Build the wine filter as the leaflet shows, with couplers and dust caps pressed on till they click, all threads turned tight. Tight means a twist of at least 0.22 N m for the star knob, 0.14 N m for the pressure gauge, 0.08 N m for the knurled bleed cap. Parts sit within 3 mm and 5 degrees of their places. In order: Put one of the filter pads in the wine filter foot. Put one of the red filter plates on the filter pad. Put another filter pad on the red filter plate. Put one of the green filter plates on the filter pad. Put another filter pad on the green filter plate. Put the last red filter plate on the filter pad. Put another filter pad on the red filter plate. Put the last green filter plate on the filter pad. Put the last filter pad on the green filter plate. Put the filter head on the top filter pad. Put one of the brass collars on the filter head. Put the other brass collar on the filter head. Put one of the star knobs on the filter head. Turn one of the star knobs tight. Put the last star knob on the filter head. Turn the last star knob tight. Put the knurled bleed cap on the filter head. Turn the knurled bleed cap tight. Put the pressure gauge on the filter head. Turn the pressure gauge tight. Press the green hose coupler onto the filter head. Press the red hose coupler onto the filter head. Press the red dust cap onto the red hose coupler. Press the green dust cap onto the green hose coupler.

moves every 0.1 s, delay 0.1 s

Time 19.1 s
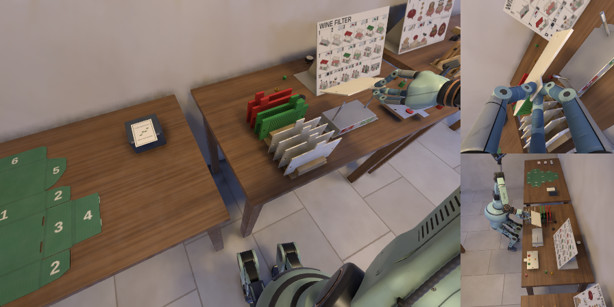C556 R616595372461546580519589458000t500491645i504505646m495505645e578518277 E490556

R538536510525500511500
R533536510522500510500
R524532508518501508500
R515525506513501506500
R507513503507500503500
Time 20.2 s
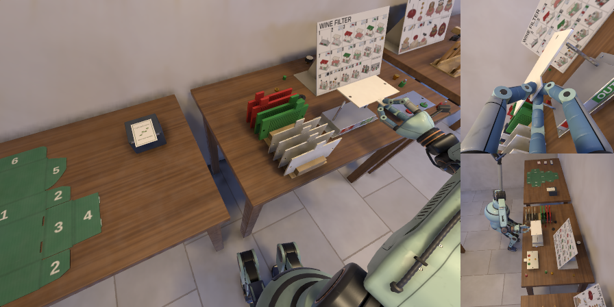C556 R635614378458501591500600500000t500492645i504505646m495505645e610549293 E490556

R498511504500501499500
R498514505
R499513503
R500510501
R500508500
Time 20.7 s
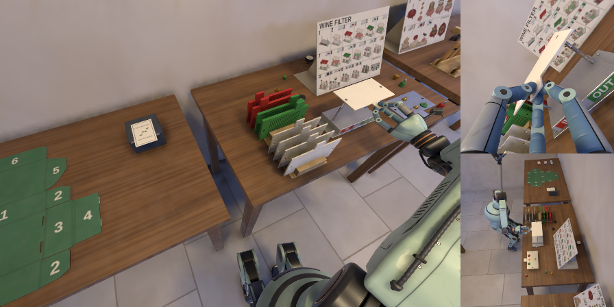C556 R634620379458501591501600499000t500492645i504505646m495505645e611553295 E490556

R500506500
hold
hold
hold
R500511500499500499500
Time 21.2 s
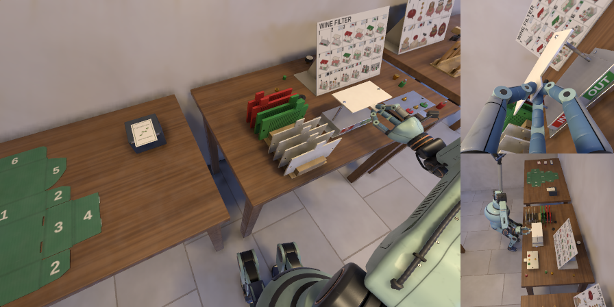C556 R634622379458501591501600499000t500492645i504505646m495505645e612554296 E490556

R500521500
R500525500
R500525500499500500500
R500525500498501499500
R500523500
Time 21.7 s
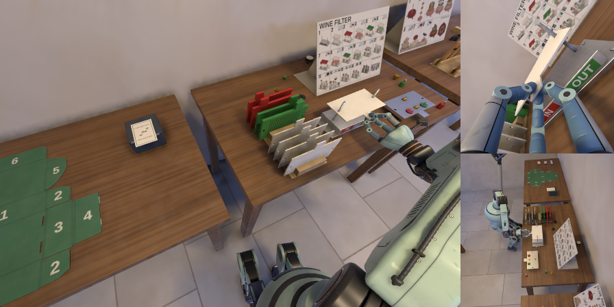C556 R634634379458503591502600498000t500492645i504505646m495505645e615561298 E490556

R499521499
R500516500
R500513500501500500500
R500510500
R500506500
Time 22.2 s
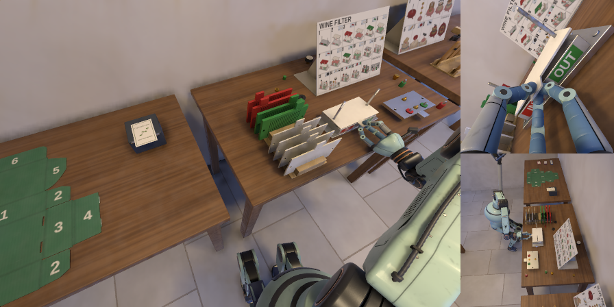C556 R634643379459503591503600498000t500492645i504505646m495505645e617568299 E490556

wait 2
Rt500520487i476485479m525485479
Rt500499500i499500500m501500500
Rt500498500i502501500m499501500
Rt500497500i503502500m497502500
Rt500498499i502501499
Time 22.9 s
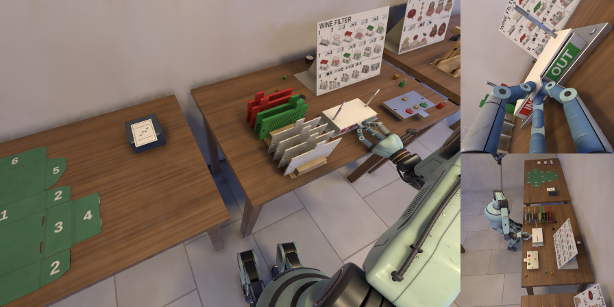C556 R634644379459503591503600498003t500489646i506506647m493506646e617570300 E490556

hold
hold
Rt500501500
R501500497
R503500492500500501500
R505500488t500501500
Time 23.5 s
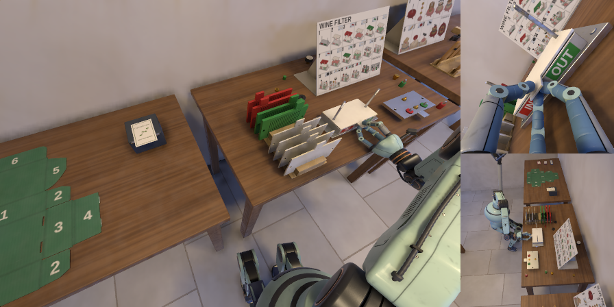C556 R635644379459503591503600498007t500488645i508507646m491507646e618569299 E490556

R506500487
R507496486499500500500t500491501i510505501m490504501
R508489484498500499500t500490501i511505501
R506473487495500497500t500491501i510504501m491504501
R502453494491500494500
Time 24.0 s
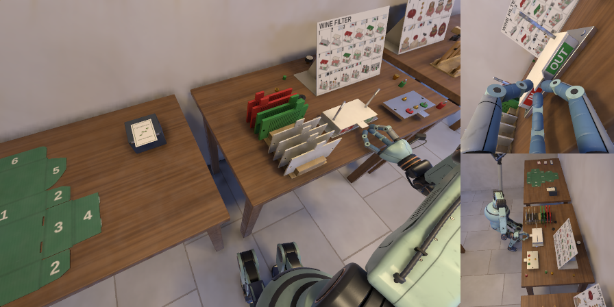C556 R638642371459504591503600496020t500481646i514510646m485510646e620566295 E490556

R491442501487500490500
R477444505485501488500i501500500
R462453509483501487500
R450465512482501487500
R445473514483501488500
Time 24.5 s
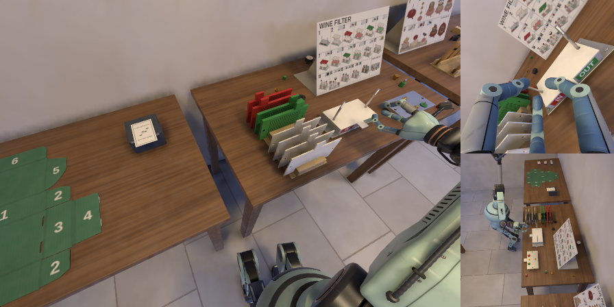C556 R629616372464534587520594472029t500477646i520512647m481512647e598533287 E490556

R442475515483501488500
R442478514483501488500
R442481514483501487500
R441484515483501487500
R440487515483501488500
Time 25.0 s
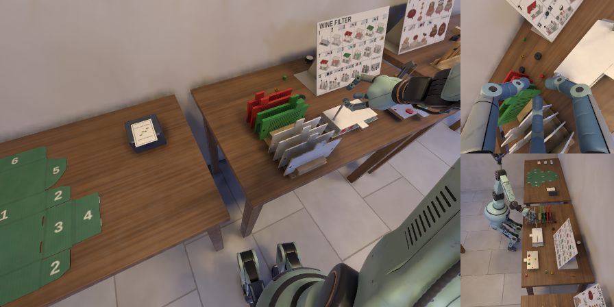C556 R598604379478567571539573444029t500477646i520512647m481512647e567515277 E490556

R442492515484501489500
R442496515485501489500
R442501515485501489500
R443505514485501489500
R444508515485502489500
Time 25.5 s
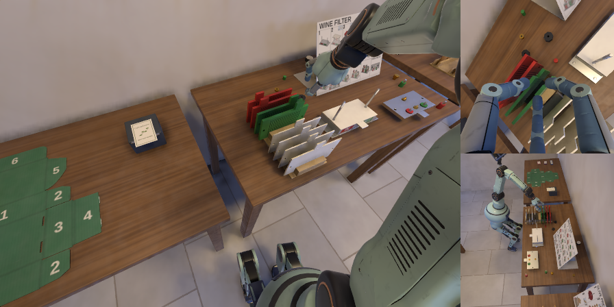C556 R566601386496588548552543426029t500477646i520512647m481512647e554514276 E490556

R444510515485502489500
R446510514486501490500
R446511513487501490500
R458514510490501492500
R476520506494501496500
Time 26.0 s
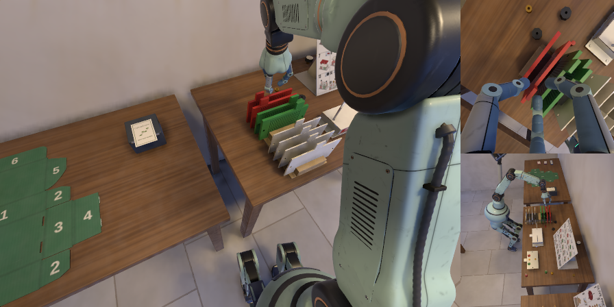C556 R535606393517596523556510418029t500477646i520512647m481512647e542527296 E490556

R490519503497500499500
hold
R500502499500500500500
hold
R500500500
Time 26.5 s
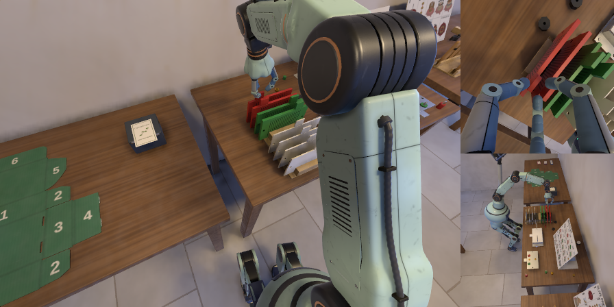C556 R529612394521596517555502417029t500477646i520512647m481512647e538533302 E490556

hold
hold
R500507501
R501514501
R501516501
R500513500
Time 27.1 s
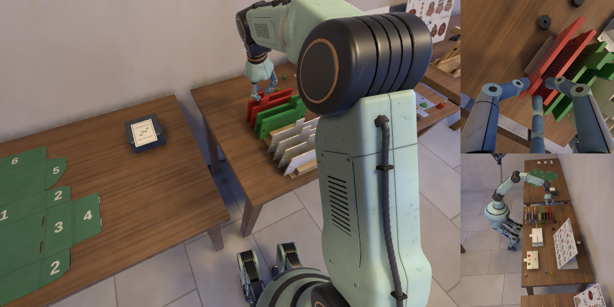C556 R529616395521596517555502417029t500477646i520512647m481512647e538534303 E490556

R500508500
hold
hold
Rt500505500i495497500m505496500
hold
Rt500505500i495497500m505497500
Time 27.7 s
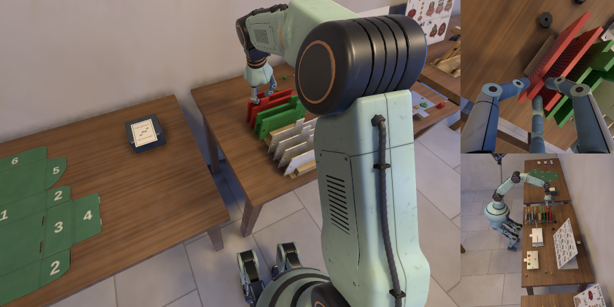C556 R529619395521596517555502417027t500478647i519511647m481511647e538535303 E490556

Rt500505500i495497499m506497499
Rt500505500i495497499m505497499
Rt500499500i495496500m505497500
Rm504497500
Rt500499499i495495499m499500500
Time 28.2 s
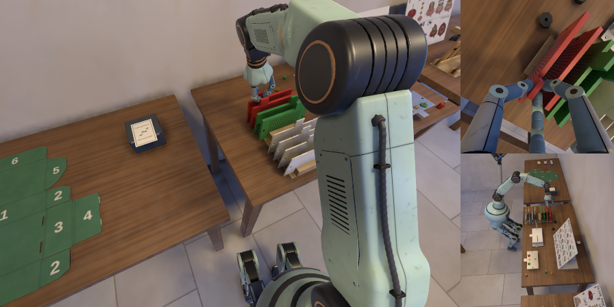C556 R529619395521596517555502417014t500484647i513509647m489506647e538535303 E490556

Ri494496499
Ri494496499m498501500
Ri495496499
Rt500509496i490493493m511494494
Rt500525486i473483475m529484477
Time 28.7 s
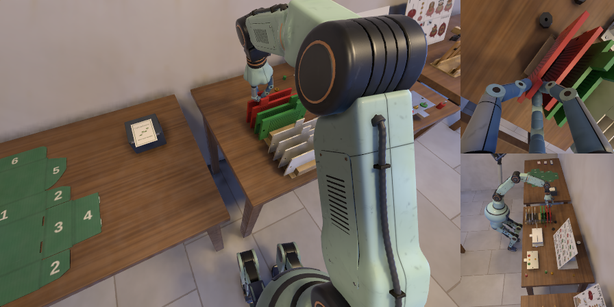C556 R529619395521596517555502417011t500481647i507505648m489506647e538535303 E490556

Rt500536474i463476455m539478458
Rt500538471i462475450m539478454
hold
Ri463475452
Rt500536473
hold
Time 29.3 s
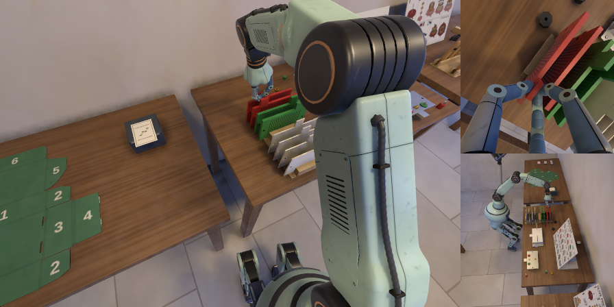C556 R529619395521596516555502417003t500485645i502505645m493504644e538535304 E490556

R500497500
R500484500
R501469501
R506461501504500502500
R514460502509500503500
R529466501515500506500
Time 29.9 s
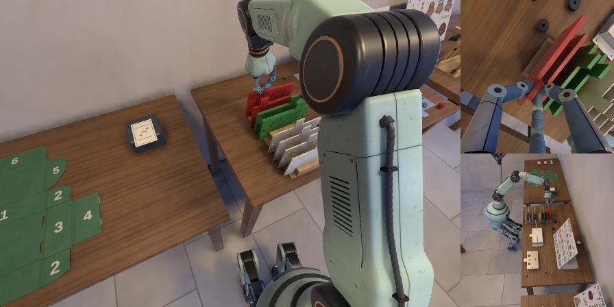C556 R530608395520596518555504417003t500485645i502505645m493504644e539532301 E490556

R542476500520500508500t500535473
R551483498522500509500
R552488496521500509500
R549492495519500508500
R547495494518500507500
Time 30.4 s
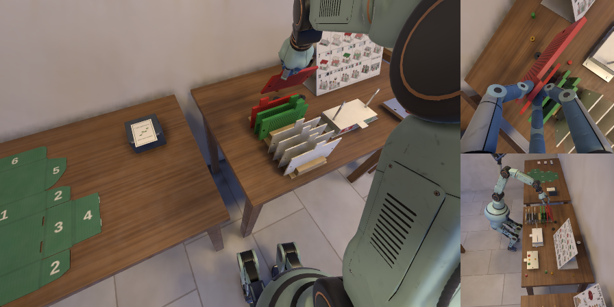C556 R552596396506586550552540424003t500486645i502505645m493504644e550516281 E490556

R542497493515500505500
R534498494512501504500
R528500495510501503500
R524501494509500503500
R523501494509500503500
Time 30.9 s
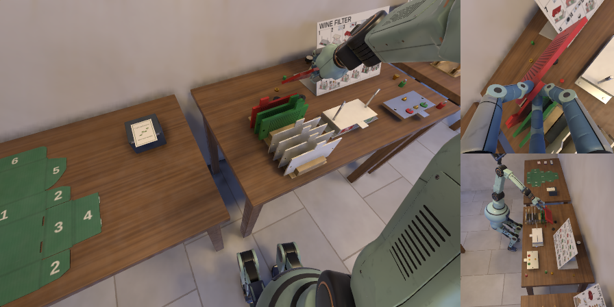C556 R573594393498571571545564438003t500486645i502505645m493504644e555512272 E490556

R524501494509500503500
R529503492511500504500
R535504489514500506500
R543506485518500507500
R548509483520500508500
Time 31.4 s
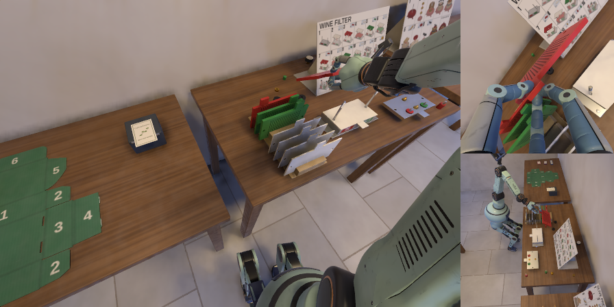C556 R589595389492555583539578452003t500486645i502506645m493504644e560512273 E490556

R549514480522500509500
R546517479523501509500
R540520478523501509500
R533522480522500508500
R525522484518500507500
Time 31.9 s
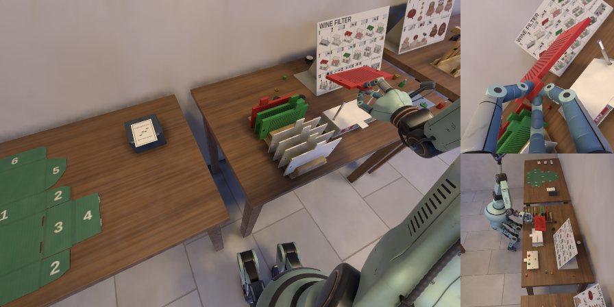C556 R614602378488517598523596487003t500486645i502506644m493504644e580522285 E490556

R517519489514500505500
R507510495508500502500
R502503499503500501500
hold
hold
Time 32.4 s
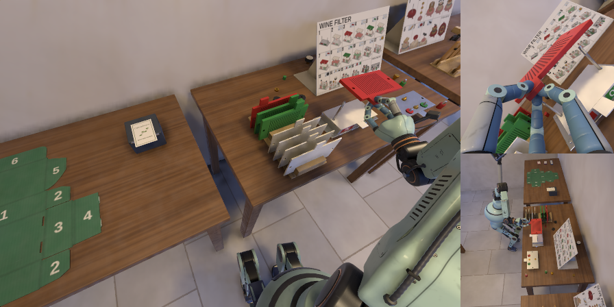C556 R622609373487496599516599506003t500486645i501506644m493504644e594535292 E490556

R500509500501499497500
R501518499501498494500
R502521499500498494500
R501518500500498496500
R500514500
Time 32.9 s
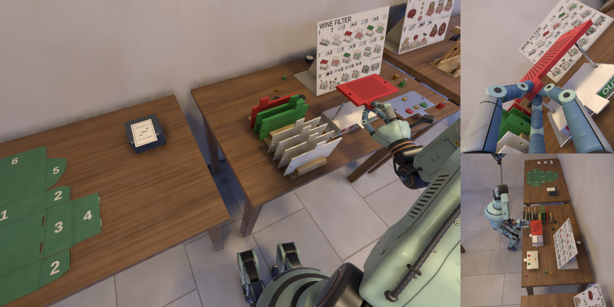C556 R622616373485496599522597507003t500486645i501506644m493504644e598539294 E490556

R500511500
R500508500
R500507500
hold
hold
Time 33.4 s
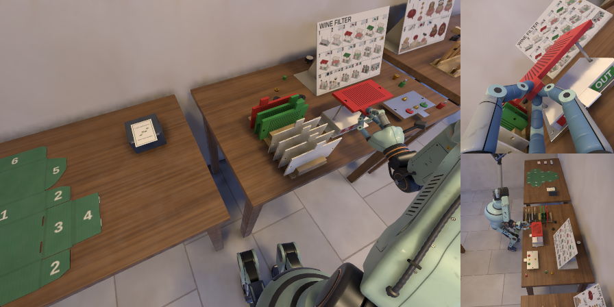C556 R623622373484497599523597507003t500486645i501506644m492504644e601544297 E490556

hold
hold
R500509500500500499500
R500519500
R500523500
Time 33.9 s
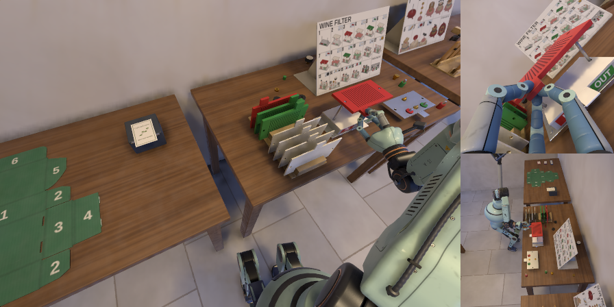C556 R623623373484497599524597507003t500486645i501506644m493504644e602545297 E490556

R500522500499500499500
R500523499
R500522499
R501519500499501500500
R500515500
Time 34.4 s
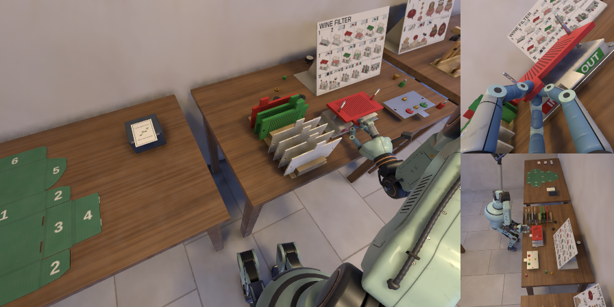C556 R623636373484498599525597506003t500486645i501506644m492504644e606555301 E490556

R500512500499500499500
R500509500
R500505500499500499500
hold
hold
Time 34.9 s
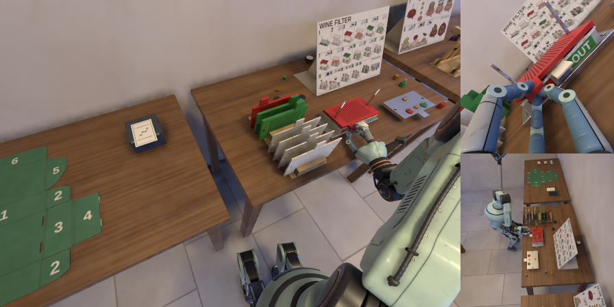C556 R623642373485501599526597503003t500486645i501506644m492504644e607559303 E490556

hold
Rt500520489i478484480m524486481
Rt500500501i499500500m501500500
Rt500498500i502501500m499501500
Rt500497500i502501500m498501500
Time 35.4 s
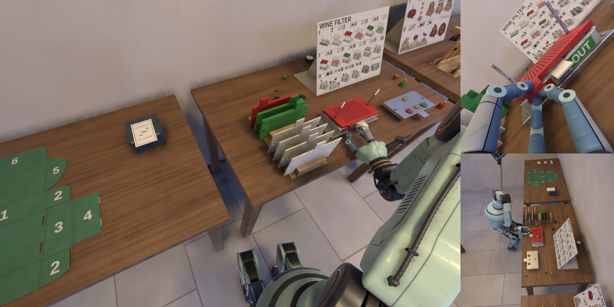C556 R623642373485501599526596503005t500485646i501506645m491504645e607558303 E490556

Rt500499499
hold
Ri501499499
hold
R501500497500500504500
R503500492499500509500
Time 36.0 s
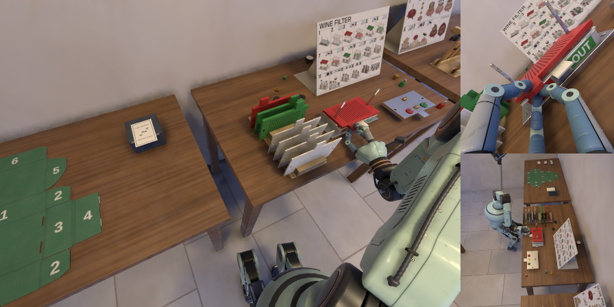C556 R623642373485501599525597503010t500482645i504508645m489505645e607558303 E490556

R505500489498500513500i500498499
R506499488497500515500
R507498486497500513500t500499500i500499500m500500499
R508494483498500508500t500502500i500501501
R507479485495499502500t500503500i504502501m498501500
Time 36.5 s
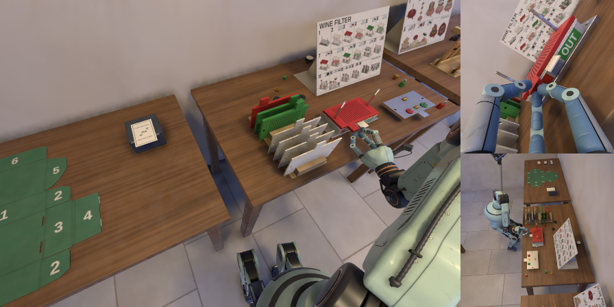C556 R626642366484502599503600499010t500482645i504507644m489505645e610558300 E490556

R503458493489498498500t500501500i509503501m497503501
R494443498483498495500t500499501i510502502m496503502
R484441500479497493500t500498501
R474448500476496493500i504500501
R464459500474496492500
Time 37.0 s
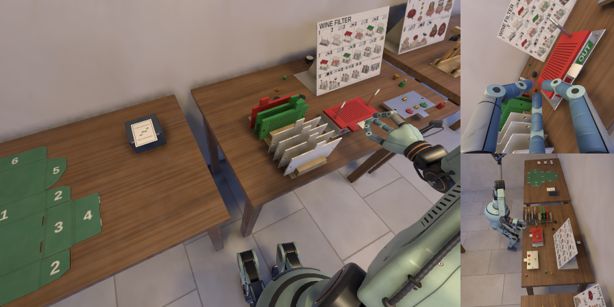C556 R622618363481530594510595472018t500483646i514509646m485508646e594530286 E490556

R458467500474496492500m499501500
R456471501474496492500i501500500
R457476501474496492500
R456481501474496492500t500499500
R455487501474496492500
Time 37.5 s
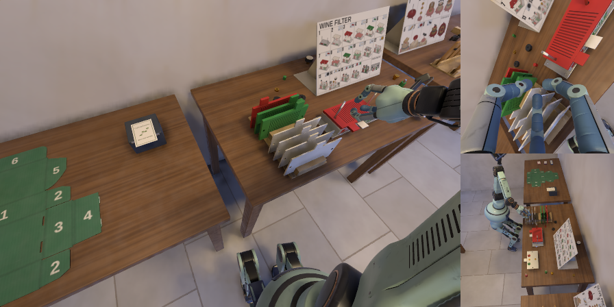C556 R599603362483573567526569432020t500482646i516509646m484509646e562511268 E490556

R453493501473497492500
R453501501473497493500
R452508500473497493500
R453511500474497492500
R457512501476497492500
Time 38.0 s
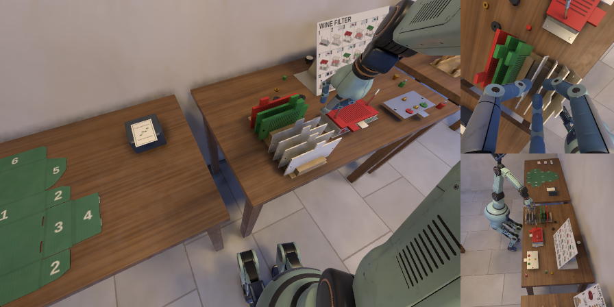C556 R573603362493597523539523411021t500481646i516509646m484509646e555510267 E490556

R467516501482497495500
R479522500489498497500
R491519499495500499500
R498510499
hold
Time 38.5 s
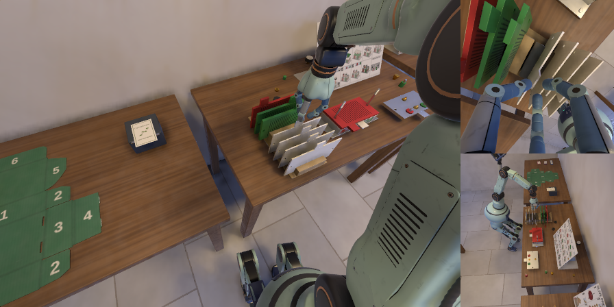C556 R560611361501600499543499410021t500481646i516509646m484509646e553516281 E490556

hold
hold
R500508500
R499516499500500501500
R499518499
R500514500
